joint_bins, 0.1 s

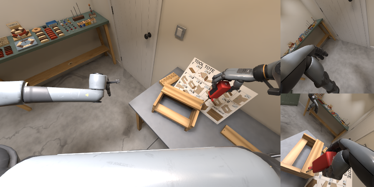R joints -23 58 32 126 89 -80 -34, 407 -413 350, 1 -1 -100, 70 72 0, 36, tips 9 19 123, 26 71 124, 6 73 124, -14 43 57. L joints 62 67 -98 117 23 -64 110, 543 196 201, 0 1 -100, -95 -30 0, 96, tips 17 11 122, 29 -104 124, 6 -104 125, -18 -104 121. Torso joints 921. Base. Head -2 58. Camera 120 -4 782, 53 -2 -85, -4 -100 0

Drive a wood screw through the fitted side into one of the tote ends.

128 128 128 128 128 128 128 57 128 128 128 128 128 128 128 128 128 128 128 128 128 128 128 128 128 128 128 255 128 128 128 128 128 128 128 128 128 128 128 128 128 128 128 128 128 128
